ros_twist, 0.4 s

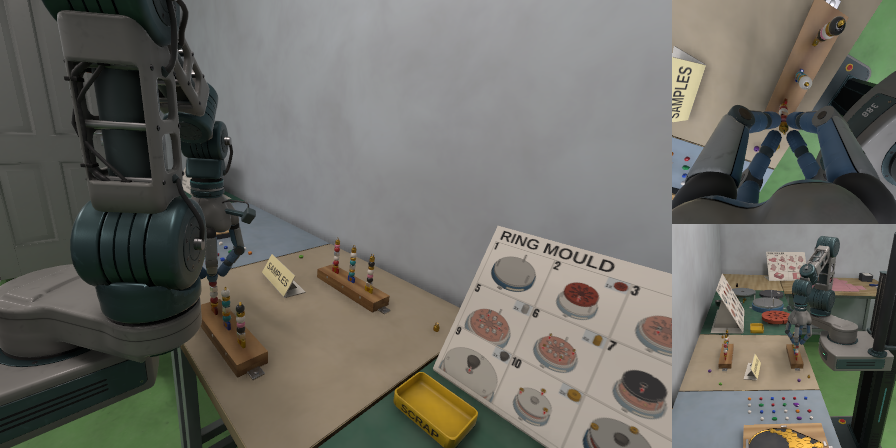R 298 54 128, 0 0 -100, -94 34 0, 18, tips 0 -19 157, 18 0 157, 0 18 158, -18 0 158. Base. Camera 80 -560 442, 64 71 -31, 76 -65 7

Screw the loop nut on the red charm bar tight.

twist: {linear: {x: 0.001, y: 0.003, z: 0.000}, angular: {x: 0.00, y: 0.00, z: 2.10}}
gripper: {position: 0.018}
thumb: {thumb_x: 0.000, thumb_y: 0.000, thumb_z: 0.000}
index: {index_x: 0.000, index_y: 0.000, index_z: 0.000}
middle: {middle_x: 0.000, middle_y: 0.000, middle_z: 0.000}
ring: {ring_x: 0.000, ring_y: 0.000, ring_z: 0.000}
cmd_vel: {linear: {x: 0.000, y: 0.000}, angular: {z: 0.000}}
